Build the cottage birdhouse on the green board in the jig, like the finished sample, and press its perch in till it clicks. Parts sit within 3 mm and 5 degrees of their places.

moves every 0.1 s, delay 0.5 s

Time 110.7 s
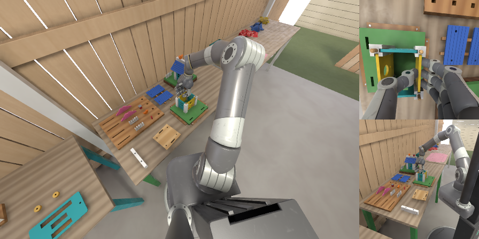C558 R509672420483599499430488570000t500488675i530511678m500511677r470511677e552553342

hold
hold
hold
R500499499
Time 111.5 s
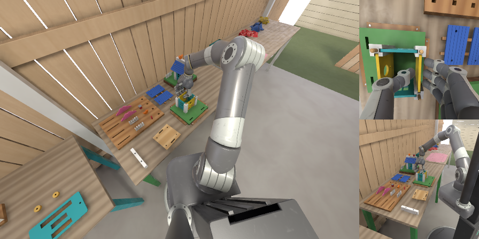C558 R509673420483599499430489570019t500478676i530521678m500520678r470520678e552553342

R496467491501495500500t500483500i500517500m500517500r500517500e502484484
R492467479502488499500t500476500i500523500m500523500r500523500e499478478
R486477465503480498500t500473500i500526500m500526500r500526500e498476474
R483489456503474497500t500472500i500527500m500527500r500527500
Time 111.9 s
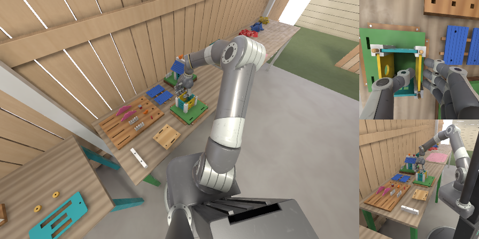C558 R509670420483599499430488570019t500478676i530521678m500520678r470520678e552552341

R483498453503472497500t500471500i500527500m500528500r500528500
R482505452502471498500t500471500i500524500m500523500r500523500
R482509453502471498500t500470499i500527499m500525500r500525500
R482512453502472498500t500476498i500522499m500518500r500518500
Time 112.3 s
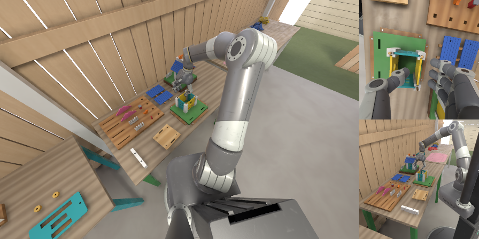C558 R507658413484599500421487560056t500460676i530539678m500539678r470539678e553545335

R482514453502472498500t500487499m500511500r500511500
R482516453502472498500m500507500r500507500
R483517454501473498500t500498500
R483519454501473498500
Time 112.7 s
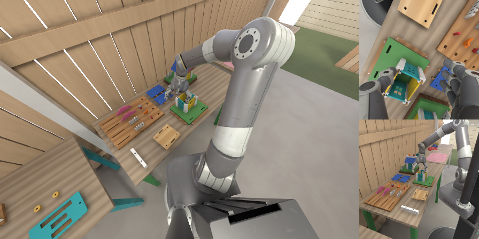C558 R498659390489599499402489515131t500421677i530577679m500576679r470576679e551535322

R482521454501473498500
R483523455501473498500
R483525456500473498500
R485527461500477499500e486508516
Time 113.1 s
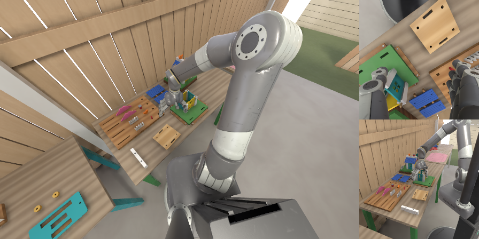C558 R491666369493600499404493472153t500408676i530591678m500590678r470590678e548531317

R489527471500483499500
R494522483500490499500
R497515493500496500500
R499509498
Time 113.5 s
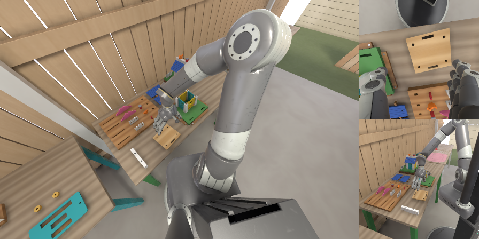C558 R483676349497600498424496435153t500407676i530591678m500590679r470591678e542532319

R501505500
R501503501
hold
R500500500
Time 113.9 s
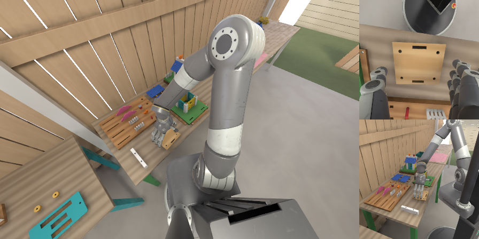C558 R480686340499600498437497422153t500407676i530591678m500590679r470590679e536536325

hold
hold
R501509500
R502518500t500504500i500495500m500496499r500496499
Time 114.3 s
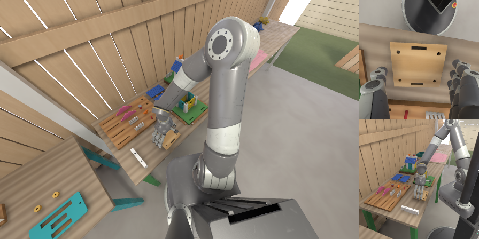C558 R480688340498600498437497422153t500407676i530591678m500590679r470590679e535537326

R500519500t500505500i500494500m500495499r500495499
R500515500t500505500i500495500
R500508500t500504500i500495500m500496500r500496500
Rt500504500i500495500m500495500r500495500
Rt500499500i500500501m500494500r500499500
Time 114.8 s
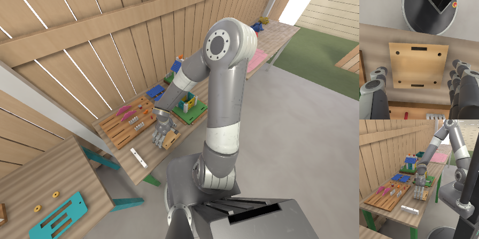C558 R481692340498600498437497422153t500408676i530589678m500589679r470589679e533539329

Rt500503502i500500501m500500501r500499501
Rt500507503i500497501m500500501r500498501
Rt500509503m500499501r500497501
Rt500507502m500497501
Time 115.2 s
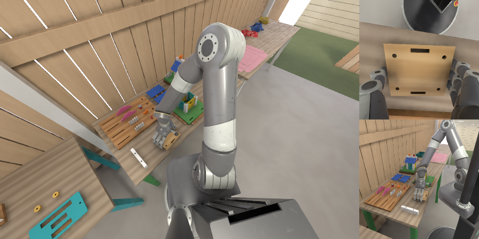C558 R481696340498600498437497422148t500412676i530583678m500583678r470583678e530541331

Rr500496501
Ri500496501
hold
hold
R500496500
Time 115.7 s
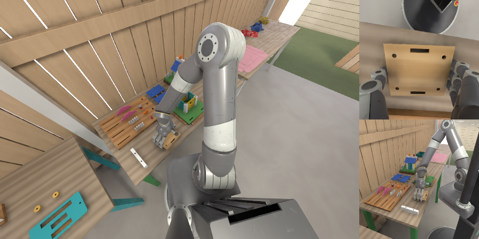C558 R481696340498600498437497422147t500413676i530583678m500584678r470584678e530541331

R502491500
R507482503
R514473508500501500500
R525464517e526479468
R534460526499502500500e519475457
R535460535499503500500e514481462
R533463542
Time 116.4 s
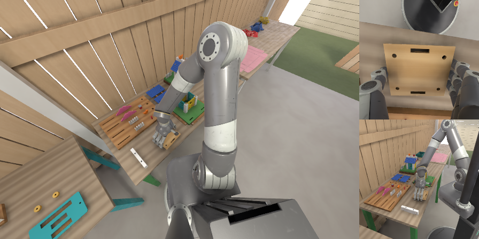C558 R481693340498600498437497422147t500413676i530583678m500584678r470583678e534538328

R531468548500502499500
R529471553500502499500
R525474555500502499500
R523478558500502500500
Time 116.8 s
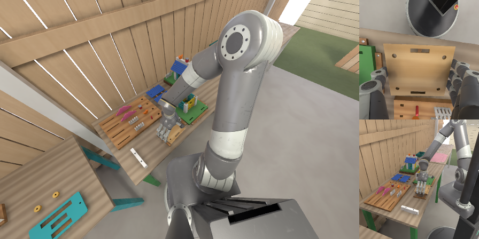C557 R493677350498600498435497424147t500413676i530583678m500584678r470583678e543529312

R521482560500502500500
R518486561501502499500
R514492560501502499500
R511499555501502499500
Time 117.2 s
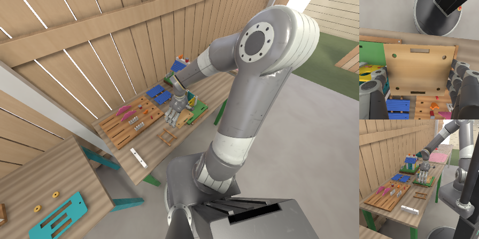C558 R506663371498600498433497426147t500413676i530583678m500584678r470583678e550529312

R508511539
R504520521
R500518507
R499512501
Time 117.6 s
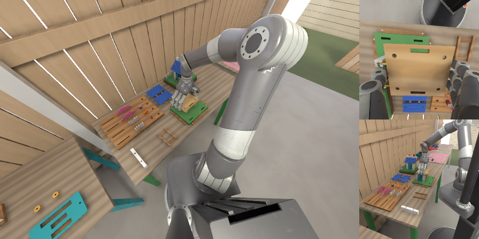C558 R514655397498600497431497428147t500413676i530583678m500584678r470583678e554538325

R500507499
R500504500
hold
hold
